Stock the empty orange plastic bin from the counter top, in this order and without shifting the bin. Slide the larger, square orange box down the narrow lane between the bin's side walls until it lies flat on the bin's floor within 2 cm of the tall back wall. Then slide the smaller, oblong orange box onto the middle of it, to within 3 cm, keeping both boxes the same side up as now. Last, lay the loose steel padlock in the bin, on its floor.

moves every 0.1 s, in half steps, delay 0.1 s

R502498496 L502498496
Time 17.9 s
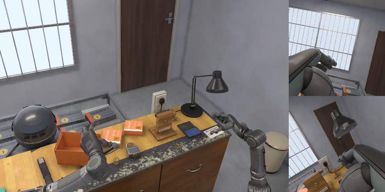C535 R616738528414542531526483595114t518487647i525624648m505625649r485625645l467623622e675800462 L466714473525552582575543450114t518513647i525376648m505376649r485375645l467377622e408750398

R502496496 L502494496
R502488496e497492501 L502488496e500490504
R502478496e497482501 L502478496e499482506
R502468496e497472501 L502468496e499470513
R501458498e497462501 L502458496e499460508
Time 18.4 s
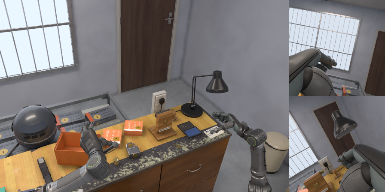C535 R616735528414542531526484595114t518487647i525624648m505625649r485625645l467623622e675797462 L466711473525552582575543450114t518513647i525376648m505376649r485375645l467377622e408747398

R501448498e497452501 L502448496e502450501
R502438496e497442501 L502438496e505440485
R502436496e499440502 L503436497e507438479
R502438496e499442502 L503436497e506438483
R503444497e499446502 L503442497e501444498
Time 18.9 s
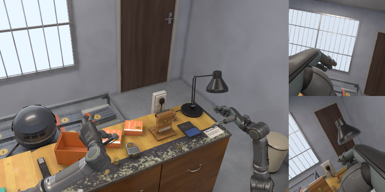C535 R616722528414542530526484595114t518487647i525624648m505625649r485625645l467623622e675785462 L466698473524552582575543450114t518513647i525376648m505376649r485375645l467377622e409735394

R503446497e500450500 L502444496e499448508
R501444498e500446500 L502442496e500446504
R502440496e497446501 L502442496e501444503
R502442496e497448501 L502444496e499446506
R502444496e499448502 L502444496e499448506
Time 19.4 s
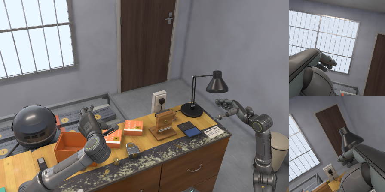C535 R616711528414542530526483595114t518487647i525624648m505625649r485625645l467623622e675773462 L466687473525552582575543450114t518513647i525376648m505376649r485375645l467377622e409723394

R501448498e497452501 L502446496e498448510
R501446498e497450501 L502444496e499446506
R502444496e500448500 L502444496e500446504
R502444495e500450500 L502446496e500448504
R502448495e500452500 L502448496e499450506
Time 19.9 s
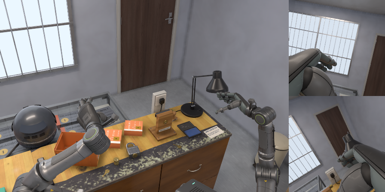C535 R616698528414542530526484595114t518487647i525624648m505625649r485625645l467623622e675762462 L466674473525552582575543450114t518513647i525376648m505376649r485375645l467377622e409711394

R502448496e499452502 L502448496e500450504
R501450498e497452501 L503448497e499450506
R501448498e497452501 L503448497e499448508
R502444496e500448500 L502444496e499446506
R502442496e500446500 L502442496e501446503
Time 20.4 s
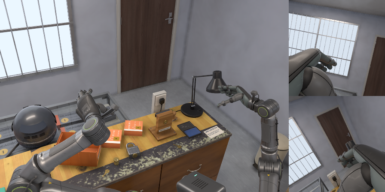C535 R615689528414542530526484595114t518487647i525624648m505625649r485625645l467623622e675751462 L466665473525552582575543450114t518513647i525376648m505376649r485375645l467377622e409700394

R502446496e500450500 L502444496e499448506
R502446496e500450500 L502446495e499448506
R502448496e500452500 L502446496e499448508
R502444496e500448500 L502444496e500446504
R502448496e500452500 L502448496e497448512
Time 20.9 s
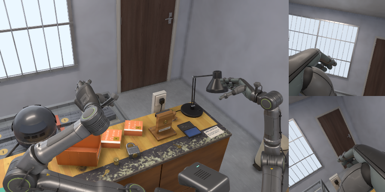C535 R615676528414542530526484595114t518487647i525624648m505625649r485625645l467623622e675740462 L466652473525552582575543450114t518513647i525376648m505376649r485375645l467377622e409689394

R502454496e500458500 L502454496e495454526
R502464496e500468500 L503464497e491466533
R502476496 L503476497e495476526
L503486497
hold
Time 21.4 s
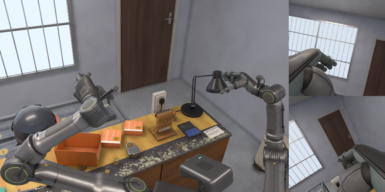C535 R615670529415542531526484595114t518487647i525624648m505625649r485625645l467623622e675733462 L466646473525552582575543450114t518513647i525376648m505376649r485375645l467377622e408682399

R502494495
hold
hold
hold
hold
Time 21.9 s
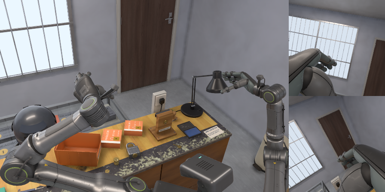C535 R616670528415542531526484595114t518487647i525624648m505625649r485625645l467623622e675732462 L466646473525552582575543450114t518513647i525376648m505376649r485375645l467377622e408682397

R502492496 L502492496e500496511
R502484496e497488501 L502484496e500488511
R502474496e497478501 L502474496e500478511
R502464496e497468501 L502464496e499466506
R502454496e497458501 L502452495e501456503
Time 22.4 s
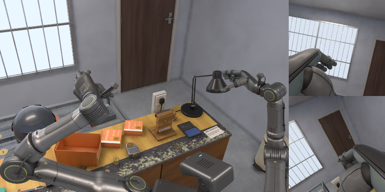C535 R615666529414542530526484595114t518487647i525624648m505625649r485625645l467623622e675729462 L466642473525552582575543450114t518513647i525376648m505376649r485375645l467377622e408678398

R502442496e497446501 L502442495e502444495
R502434495e497438501 L502434495e506436483
R502432495e497436501 L502432495e507434479
R502438495e497442501 L502438496e504440491
R503444497e497448501 L502442496e502446501
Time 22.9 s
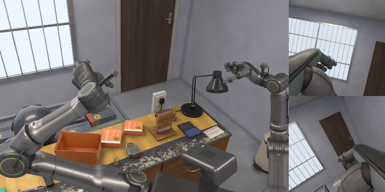C535 R616652528414542530526483595114t518487647i525624648m505625649r485625645l467623622e675716462 L466628473524552582575543450114t518513647i525376648m505376649r485375645l467377622e409665394

R503446499e497450501 L502446496e500448504
R503448499e497452501 L502448496e499450508
R502446496e497450501 L502446496e499448506
R502448495e497452501 L502448495e498450510
R502446495e497450501 L502444495e501446503
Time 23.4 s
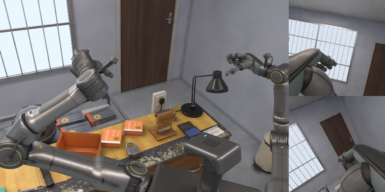C535 R616642529414542530526484595114t518487647i525624648m505625649r485625645l467623622e675705462 L466618473525552582575543450114t518513647i525376648m505376649r485375645l467377622e409654394

R502446495e497450501 L504446495e499448506
R502444496e497448501 L503444497e500446504
R502446496e497450501 L503446497e498448510
R502446496e497450501 L502444496e499446506
R502444496e497448501 L502444496e500446504
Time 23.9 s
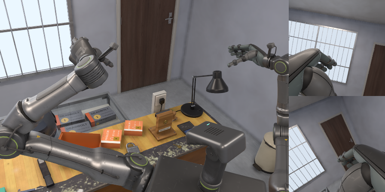C535 R616630529415542531526484595114t518487647i525624648m505625649r485625645l467623622e675693462 L466606473525552582575543450114t518513647i525376648m505376649r485375645l467377622e409643394

R502446496e497450501 L502446495e499448506
R502446495e497450501 L502446495e499448508
R502444495e497448501 L502444495e500446504
R502444496e497448501 L502444496e500446504
R502446496e497450501 L502446496e499448506
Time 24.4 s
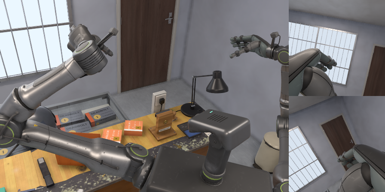C535 R615619528414542531526484595114t518487647i525624648m505625649r485625645l467623622e675682462 L466595473525552582575543450114t518513647i525376648m505376649r485375645l467377622e409631394

R502448496e497452501 L502448495e499450508
R502448496e497450501 L502446495e499448506
R502446496e497448501 L502444496e500446504
R502446495e500450500 L502446496e499448506
R502450495e500454500 L504450495e499452513
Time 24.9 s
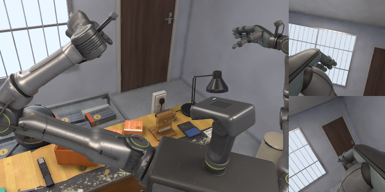C535 R615607528414542530526484595114t518487647i525624648m505625649r485625645l467623622e675671462 L466583473525552582575543450114t518513647i525376648m505376649r485375645l467377622e409620394

R504458495e500460500 L504458495e492458532
R503468497e500470500 L504466495e492468536
R502478496 L502478496e494480528
hold
L502494496
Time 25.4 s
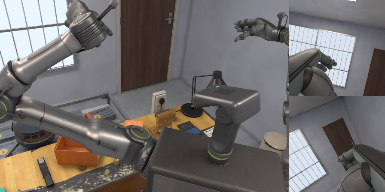C535 R615602529415542531526484595114t518487647i525624648m505625649r485625645l467623622e675665462 L466578473525552582575543450114t518513647i525376648m505376649r485375645l467377622e408614399

hold
hold
L502496495
R503498497
Lt500501500i500499500
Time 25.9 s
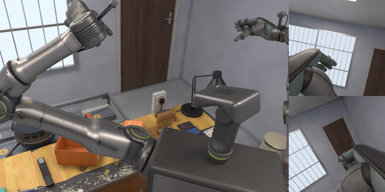C535 R616602528415542531526483595114t518487647i525624648m505625649r485625645l467623622e675664462 L466578473525552582575543450114t518513647i525376648m505376649r485375645l467377622e408614398

Lt500507497i500491496m500496498r500499499
Lt499517492i500483491m500486492r500491495l499496497
Lt501524485i500473481m500477484r500484490l498487490
Lt502523483i500475479m500477482r500476482l498482486
Lt497514487m500487488l498480482
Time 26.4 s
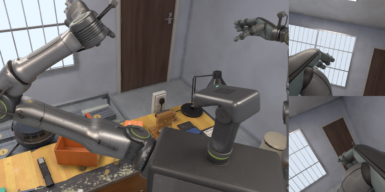C535 R616602528414542531526484595114t518487647i525624648m505625649r485625645l467623622e675664462 L466578473525552582575543450114t519539631i525350630m505351632r485355631l465364613e408614398

Lt499507493m500491492r500491491l497483482
R502498496 Lt499502497r500493494
Lt501501498m500497497
Ll499496495
hold
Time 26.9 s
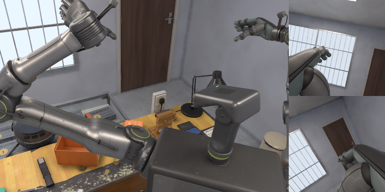C535 R616602529414542531526484595114t518487647i525624648m505625649r485625645l467623622e675664462 L466578473525552582575543450114t518544625i525346626m505345626r485345622l464353601e408614398

hold
L502498495
L503500497
L505504498497502501500
L508506501494502499500
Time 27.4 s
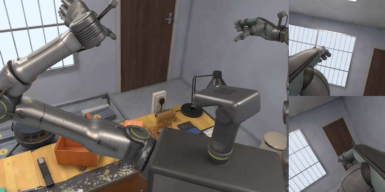C535 R616602529415542531526484595114t518487647i525624648m505625649r485625645l467623622e675664462 L467579473525553581575542449114t518544625i525346626m505345626r485345622l463350598e408614399

L510510502492504499500
L510512502492504499500
L512516503489506500500
L513518506487506499500
L516522507486506498500
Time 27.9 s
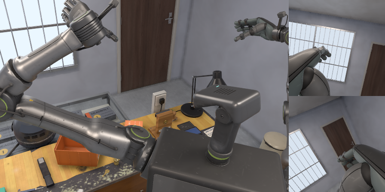C535 R616602529415542531526484595114t518487647i525624648m505625649r485625645l467623622e675664462 L468582475528558576574538444114t518544625i525346626m505345626r485345622l463350598e408613400

L518524508483506499500
L519526506481508498500
L520528505481508498500
L522530505480510495500
L523534508477510496500
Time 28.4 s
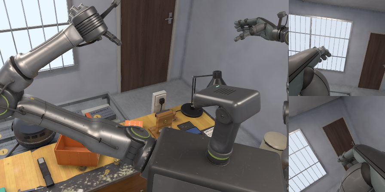C535 R616602528414542531526484595114t518487647i525624648m505625649r485625645l467623622e675664462 L472589476533567566571528436114t518544625i525346626m505345626r485345622l463350598e409612400

L525536507476512496500
L528538506474512495500
L530540502473512492500
L530540501471512491500
L531540499469514490500
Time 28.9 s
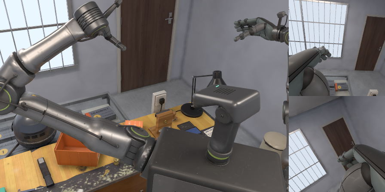C535 R616602528414542531526484595114t518487647i525624648m505625649r485625645l467623622e675664462 L479599478543578546565509425114t518544625i525346626m505345626r485345622l463350598e410610402

L532542497469514490500
L535542496467514490500
L536540494466514487500
L537538490465514486500
L539536487465516484500
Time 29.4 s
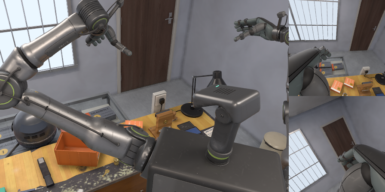C535 R615602529415542531526484595114t518487647i525624648m505625649r485625645l467623622e675664462 L487608476554581521556483419114t518544625i525346626m505345626r485345622l463350598e411607404

L540534485464514482500
L540530485464514482500
L540526485463514479500
L541522483462514478500
L543516482461514476500
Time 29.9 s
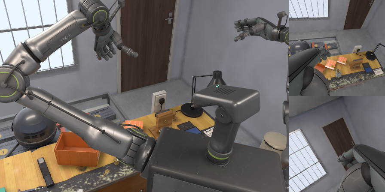C535 R615602529415542531526484595114t518487647i525624648m505625649r485625645l467623622e675664462 L495614473566575495544456422114t518544625i525346626m505345626r485345622l463350598e413605408

L543512482460512473500
L543504482460510471500
L542500484461508469500
L540492489462508467500
L538488493460508467500
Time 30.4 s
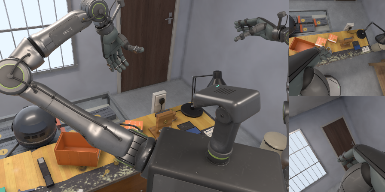C535 R616602529415542531526484595114t518487647i525624648m505625649r485625645l467623622e675664462 L505615469578554469526427437114t518544625i525346626m505345626r485345622l463350598e415603412

L537480497459506464500
L535476500460504462500
L532468508461500460500
L528464515461498460500
L523460526460496458500
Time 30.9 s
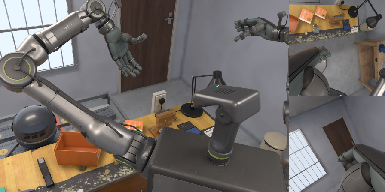C535 R616602529415542531526484595114t518487647i525624648m505625649r485625645l467623622e675664462 L513608470588519456500407462114t518544625i525346626m505345626r485345622l463350598e416602418

L521460536461492456500
L515462550460488453500
L507468567459484455500
L499482585457478454500
L492510604455470458500
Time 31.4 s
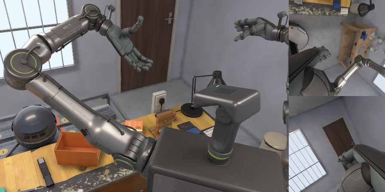C535 R615602529415542531526484595114t518487647i525624648m505625649r485625645l467623622e675664462 L516598483590475465470405490114t518544625i525346626m505345626r485345622l463350598e417603425

L486548619453462463500
L482586622453458472500
L482612608455458482500
L487626586461460489500e459606537
L494628567466464493500e460612530
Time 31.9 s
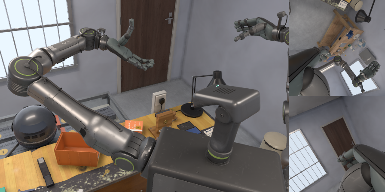C535 R615602529415542530526484595114t518487647i525624648m505625649r485625645l467623622e675664462 L512615511587451503451414509114t518544625i525346626m505345626r485345622l463350598e411620434

L498626554471466496500e465610524
L499620546473466497500
L500614539474468495500
L499604537474466490500
L497594536473466486500
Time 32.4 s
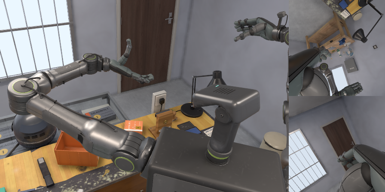C535 R616602528415542531526484595114t518487647i525624648m505625649r485625645l467623622e675664462 L511641525579449533442419513114t518544625i525346626m505345626r485345622l463350598e404644439

L493584534472464483500
L491574535472462479500
L486564535474462475500
L481554533474460471500
L477544531474462466500
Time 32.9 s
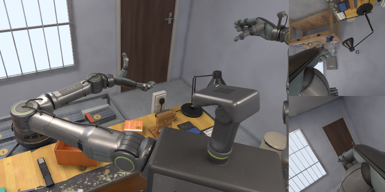C535 R615602529415542530526484595114t518487647i525624648m505625649r485625645l467623622e675664462 L507658537553446566424436509114t518544625i525346626m505345626r485345622l463350598e402668439

L472538529473462462500
L466532526475462458500
L461530522474462455500
L459528519475464454500
L457528513478464451500
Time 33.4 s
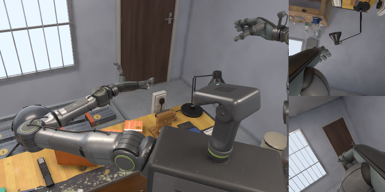C535 R616602529415542531526484595114t518487647i525624648m505625649r485625645l467623622e675664462 L498666545514450586407464495114t518544625i525346626m505345626r485345622l463350598e406690438

L454528510479466449500
L452530505480466447500
L449532501481468445500
L450532495483468444500
L451534491486468443500
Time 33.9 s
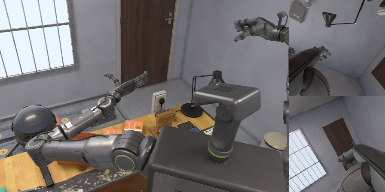C535 R616602529414542530526484595114t518487647i525624648m505625649r485625645l467623622e675664462 L487673547478464591403497476114t518544625i525346626m505345626r485345622l463350598e412707436

L452536485489468442500
L454538481489468442500e547590497
L453540477490468440500
L457544474491470441500
L459546470492470439500
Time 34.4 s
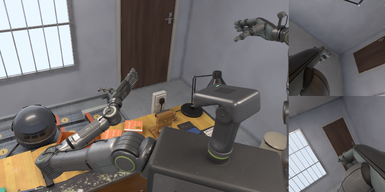C535 R615602529414542530526484595114t518487647i525624648m505625649r485625645l467623622e675664462 L474685543445492583421538451114t518544625i525346626m505345626r485345622l463350598e420724434

L460550467495470438500
L463554466496470437500
L467560465495472434500
L473566468496472432500
L478570470496474432500
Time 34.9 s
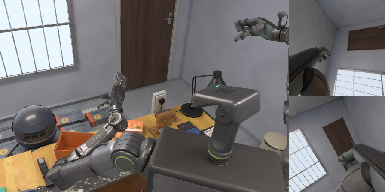C535 R616602528414542531526484595114t518487647i525624648m505625649r485625645l467623622e675664462 L466698536434523571455564438114t518544625i525346626m505345626r485345622l463350598e431738430

L485570476497476433500
L491568481499478438500
L498566486500480443500
L502562490501482445500
L505558494501484450500
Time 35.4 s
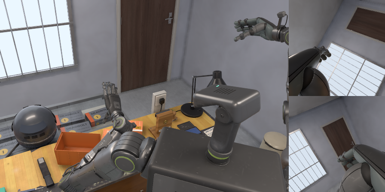C535 R616602529415542531526484595114t518487647i525624648m505625649r485625645l467623622e675664462 L464714532441554561499574433114t518544625i525346626m505345626r485345622l463350598e441747428

L509554495502486452500
L510552498501486454500
L512548499502486457500
L511546500500486461500
L511544500501488463500
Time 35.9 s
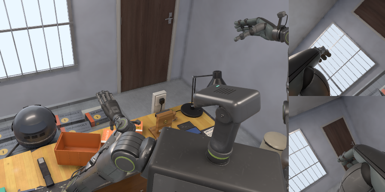C535 R615602529415542531526484595114t518487647i525624648m505625649r485625645l467623622e675664462 L466727532457571556531570436114t518544625i525346626m505345626r485345622l463350598e448752428

L513540501502488466500
L513536501501490468500
L513534501502490470500
L513532501502490472500
L511530500503490475500
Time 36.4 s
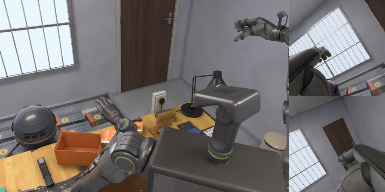C535 R615602529415542531526484595114t518487647i525624648m505625649r485625645l467623622e675664462 L469737533472579554554560441114t518544625i525346626m505345626r485345622l463350598e453754428

L511528500502490477500
L511524500502490477500
L511522500501490478500
L509520500502492481500
L509518500500494485500
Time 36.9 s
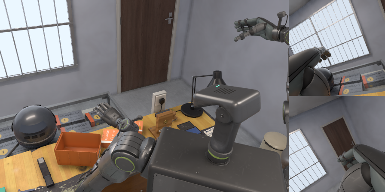C535 R616602529415542531526484595114t518487647i525624648m505625649r485625645l467623622e675664462 L471742533480582554566551445114t518544625i525346626m505345626r485345622l463350598e456756429

L508516497501494487500
L507512499501494487500
L505510498500494489500
L505508498500496491500
L505506498501496494500
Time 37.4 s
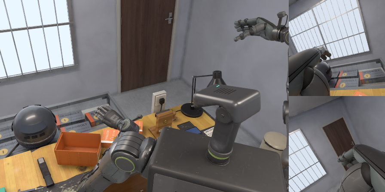C535 R616602529415542531526484595114t518487647i525624648m505625649r485625645l467623622e675664462 L473746534486583553573545449114t518544625i525346626m505345626r485345622l463350598e457757429

L505506498501498494500
hold
hold
hold
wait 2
L502496495
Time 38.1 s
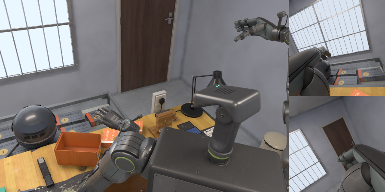C535 R615602529414542531526484595114t518487647i525624648m505625649r485625645l467623622e675664462 L473747534488584553574543449114t518544625i525346626m505345626r485345622l463350598e458757429

L502494495
hold
hold
hold
L500504500498496499500t500498501i500501502m500501502r500502502l501502502
L500510504496492498500t500495504i500505505m500505505r500506505l502505506
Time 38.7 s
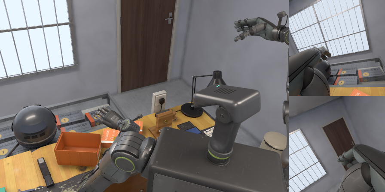C535 R615602528415542531526484595114t518487647i525624648m505625649r485625645l467623622e675664462 L473747534487584553575543450114t518543626i525346627m505346627r485346623l464352600e458757429

L499524513494486495500t500493508i500508508m500508508r500509508l502507508
L497534521490480493500t500490510i500511509m500510509r500511509l502508509
L496548529484472491500t500489508i500511509m500511509r500511509l502508509
L495558535481466489500t500488507i500509507m500511509r500510508l501509508
L493562539478464490500m500505504r500504504l501504503
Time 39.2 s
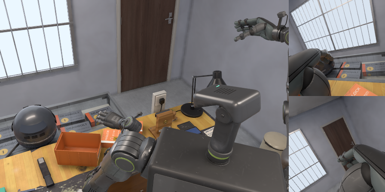C535 R616602529415542531526484595114t518487647i525624648m505625649r485625645l467623622e675664462 L472756538485589543584534459114t518529637i525360639m505360640r485360635l467364613e465757437

L493564541478464490500t500495503i500504503m500504503r500503503l500503502
L493564539478464490500t500500501i500505502m500502500
L493566539479462488500t500510494i500502501m500502501r500502501
L492564538479462488500t500506496
L491564540481464489500t500500499
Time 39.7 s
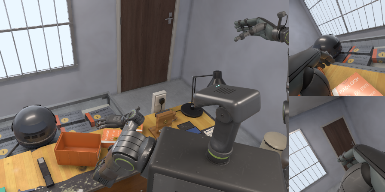C535 R616602529415542531526484595114t518487647i525624648m505625649r485625645l467623622e675664462 L470771547484596523596521480114t518531637i525365642m505364642r485364638l468370618e474753452

L491556535483468490500
L493548530484472491500t500495503
L495534520487480494500t500491504i500505502m500503501
L497522512493486497500t501481506i500511504m500506502
L500510504496494498500t500501500i500499500m500499500
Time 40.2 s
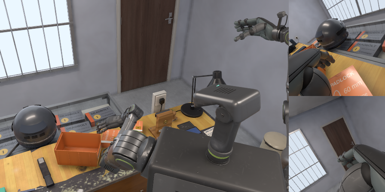C535 R616602529415542531526484595114t518487647i525624648m505625649r485625645l467623622e675664462 L469782553486599509599514497114t518518642i525370643m505367643r485364638l468370618e479747464

L500502500t500506498m500497499l499496497
hold
hold
hold
L501504498497500501500
L501512498494500499500
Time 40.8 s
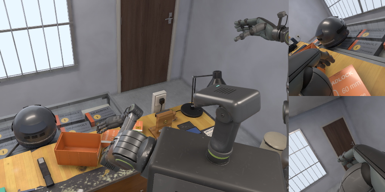C535 R616602529415542531526484595114t518487647i525624648m505625649r485625645l467623622e675664462 L469783553486599508599514498114t518524641i525365642m505364642r485364638l467368616e479746465

L502526501489498500500
L502536501487498499500
L502542501489498500500
L501540498
L501528498
